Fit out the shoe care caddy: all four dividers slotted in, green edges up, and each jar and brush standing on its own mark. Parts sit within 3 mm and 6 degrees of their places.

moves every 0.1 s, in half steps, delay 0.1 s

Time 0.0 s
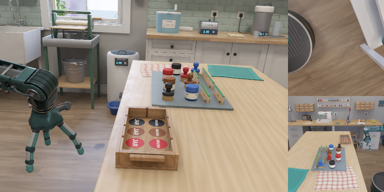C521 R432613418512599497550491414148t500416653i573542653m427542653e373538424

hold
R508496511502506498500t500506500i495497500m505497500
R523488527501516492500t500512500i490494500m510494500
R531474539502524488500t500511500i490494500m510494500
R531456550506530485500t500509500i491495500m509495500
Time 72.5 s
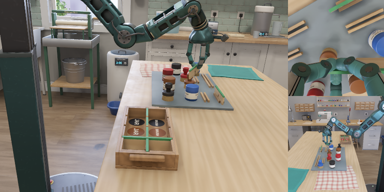C521 R555562505502600503414503449001t500494652i506503651m488507653e481535504

R468500397500530500500
R466500396500530500500
R463500399500530500500
R463500399502530501500
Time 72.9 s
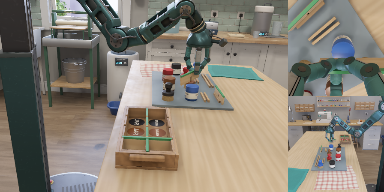C521 R549562482502600504405503470001t500494652i506503651m488507653e477537495

R461500399501530502500
R460500398501530502500
R459500400500530500500
R457498399500530500500
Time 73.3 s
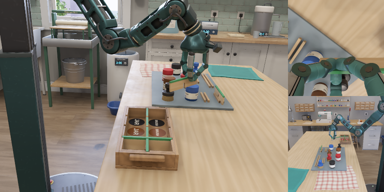C521 R540562460502600505400503492001t500494652i506503651m488507653e472537486

R455498401502530501500
R454500403501530502500
R452500404501530502500
R452500404502530501500
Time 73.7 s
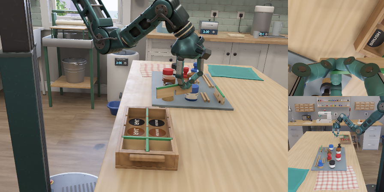C521 R531562438503600506401502515001t500494652i506503651m488507653e468535477

R449502405502530501500
R447506407501530502500
R448514409499530502500
R452524417500528500500
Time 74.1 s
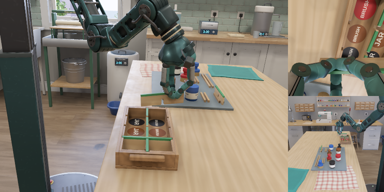C521 R520562418504600507407501536001t500494652i506503651m488507653e463532467

R463532437500520500500
R476534461499514502500
R488524484
hold
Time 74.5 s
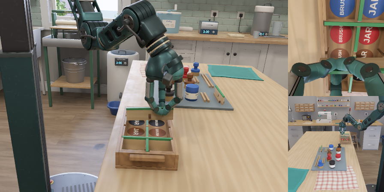C521 R511569404504600507414500551001t500494652i506503651m488507653e459530462

R501500502
hold
hold
R500500500
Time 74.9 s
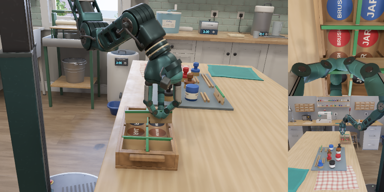C521 R511570403504600507414500552001t500494652i506503651m488507653e459530462

R499504502
R498510508502498501500
R499514510
R498514506
R499510502
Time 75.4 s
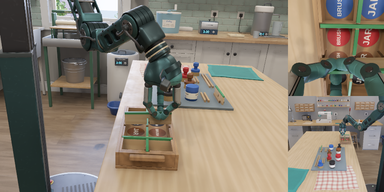C521 R511571405504600508414499551001t500494652i506503651m488507653e459531463

R498508499
R498508499499500502500
R498508499499500504500
R502508501500500506500
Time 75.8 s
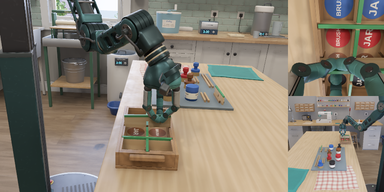C521 R510574405503600508414499551001t500494652i506503651m488507653e459531463

R504508501500500506500
R504506501500500506500
hold
R500500500
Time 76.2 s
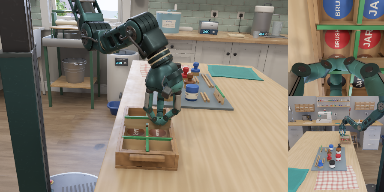C521 R511575405498600507414495551001t500494652i506503651m488507653e460530463

hold
hold
R500508500
R500518500
R500522500
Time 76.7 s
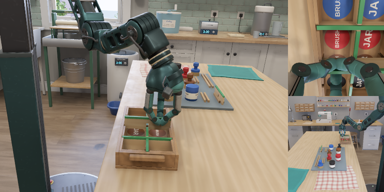C521 R511576405498600508414494551001t500494652i506503651m488507653e460530463

R500522500
R500520500
R500518500
R500512500
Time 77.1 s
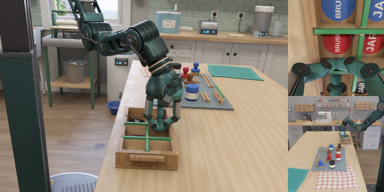C521 R511581405498600508414494551001t500494652i506503651m488507653e460531463

hold
hold
hold
R499500502t500513492i484491488m522487486
Rt500504497i494496495m512493493
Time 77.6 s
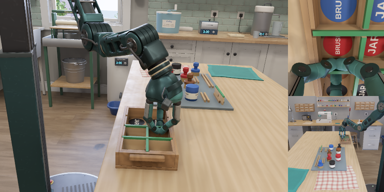C521 R511582405498600508414494551001t500494652i506503651m488507653e460531464

Rt500493500i505503500m501499498
R501498502t500490501i509505501m497502499
R501496502t500489501i510506502m497502499
R499490502t500491501i509505502
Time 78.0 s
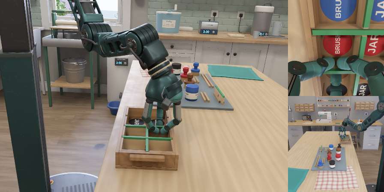C521 R511582405498600508414494551010t500488651i510506651m486508653e460531464

R501474502499500498500t500492502
R505454506497498497500t500491501i506504501m498501500
R514442517488492490500t500490500i506503500m494504500
R524440530480484484500t500495500i504502500
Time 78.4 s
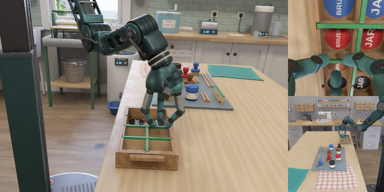C521 R512575406500600505413498550025t500478653i519511653m484509652e460532464

R528452540476482482500t500499500
R530464540475482480500
R530474538475480480500
R530478538475480480500
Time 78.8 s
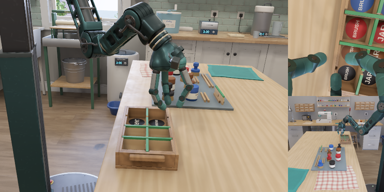C521 R518565413515598488409519536033t500475653i522513653m479512652e457539473

R534482539475480480500
R535486544474478482500
R536488546474478482500
R538490549474478482500
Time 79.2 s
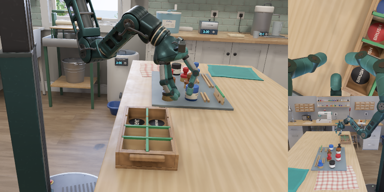C521 R526561422532591473408537516033t500475653i522513653m479512652e453545483

R539492551474476484500
R542496554475474484500
R550498563482470490500
R556500571486466498500
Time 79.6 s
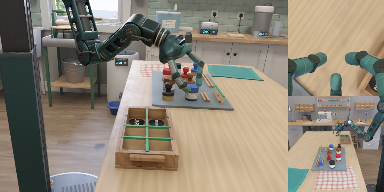C521 R535559433548580464413548492033t500475653i522513653m479512652e449550492

R561500577489464503500
R561500581488464505500
R561500583489464507500
R557500582489464507500
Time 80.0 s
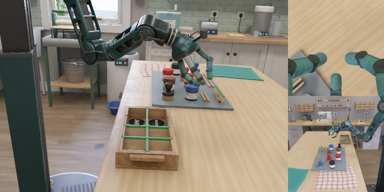C521 R548559450554578470417544465033t500475653i522513653m479512652e452550495

R554500579495464511500
R551500574497466516500
R547498566500470521500
R542500563503472526500
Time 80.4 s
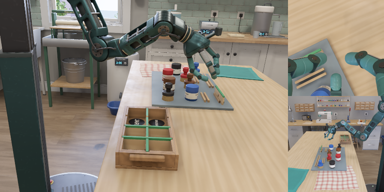C521 R560559467553583480425534443034t500475653i522513653m479512652e461546495

R540502560504472528500
R539506558504474528500
R535508557504474528500
R536510555504474528500
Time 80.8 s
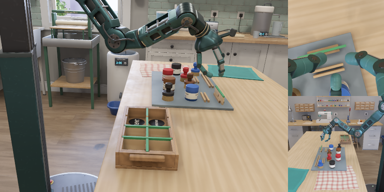C521 R568561480537592491432520429034t500475653i522513653m479512652e476537494

R536512555504474528500
R534516554502476528500
R526524545501480523500
R517528532501486517500
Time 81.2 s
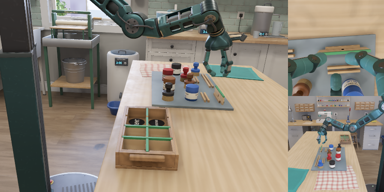C521 R575564492518598498444509418034t500475653i522513653m479512652e491523495

R507518517502492509500
R503506505
hold
hold
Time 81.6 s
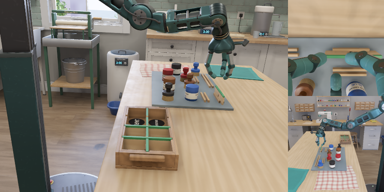C521 R577567495512599500448506415034t500475653i522513653m479512652e496516496

R499520498t500503500i498499500m502499500
R499538496t500504498i494496497m505497498
R499548496t500502500i498499500m502499500
R501546496t500504499i494497498m505497498
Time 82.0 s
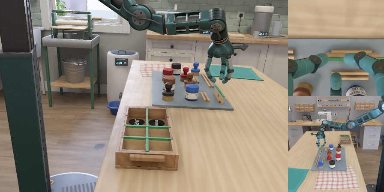C521 R576572495512599500448506415027t500478652i518511652m481511652e496516496

R501542498t500508497i489494495m510494495
R501534498t500499501i501501501m499501501
R500520500
R500506500t500495502
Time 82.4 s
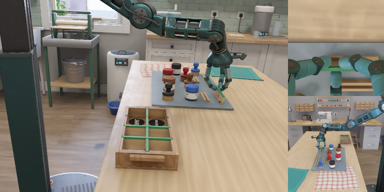C521 R576581494512599500447506415018t500481651i514508651m485508650e497514496

hold
Rt500503500i497498500m502499500
Rt500505500i495497500m504498500
Rm504497500
Rt500505500i495497500m504498500
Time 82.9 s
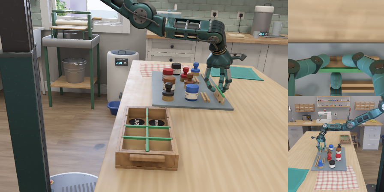C521 R577581494512599500447506415022t500480652i516509653m483510652e497514496

Rt500505500i495497500m504497500
Rt500505500i495497500m504497500
Rt500505500i495497500m505497500
Rt500505500i494497499m501500500
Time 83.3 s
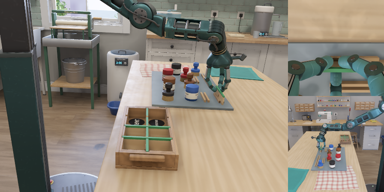C521 R577581494512599500447506415011t500486652i511506653m487507653e497514496

Rt500505500i499500499
Rt500506500
Rt500502499i498499499m503498498
Rt500506496i490494495m511494494
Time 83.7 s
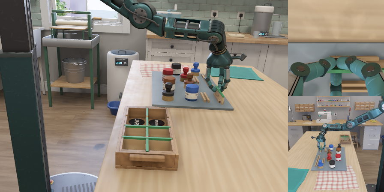C521 R576581494512599500447506415007t500491653i509505653m486508654e497514496

Rt500511492i482490489m518489489
Rt500515490i479488485m523487485
R500496500m522487486
R500476500t500514492i481489486
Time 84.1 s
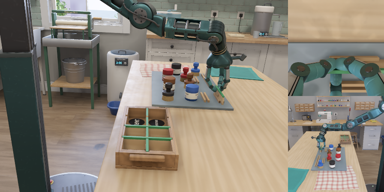C521 R576581494512599500447506415002t500493651i506503652m488507652e497514496

R500456500
R500448500
R498454499
R500472500
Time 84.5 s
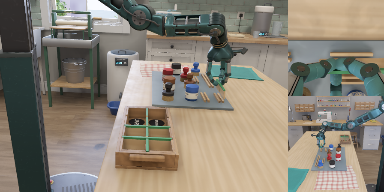C521 R576574494512599500447506415002t500493651i506503651m488507652e496516496

R500490500
hold
hold
R488496484500510500500
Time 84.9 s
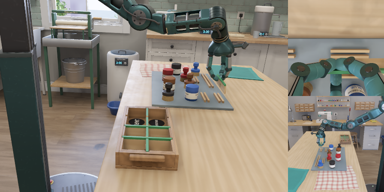C521 R576570494512599500447506415002t500493651i506503651m488507652e496516496

R475492465502520501500
R464492447504528501500
R454494436504534501500
R450496431503536503500
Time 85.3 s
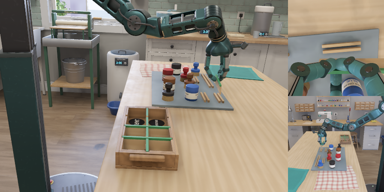C521 R572569488512599500437507423002t500493651i506503651m488507652e491522494

R450498431505536504500
R449498433503538503500
R449498434503538503500
R446498436503538503500
